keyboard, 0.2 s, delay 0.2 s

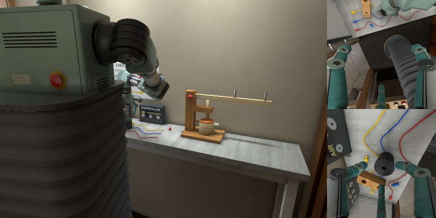R -221 369 1154, -5 98 21, -76 10 -64, 73, tips 0 -45 147, 39 22 147, -39 22 147. L -366 79 1023, 0 100 0, 98 0 -18, 142, tips 0 82 147, 71 -41 147, -71 -41 147. Base. Camera 1296, 0 28 96, 100 1 0

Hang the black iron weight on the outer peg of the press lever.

-
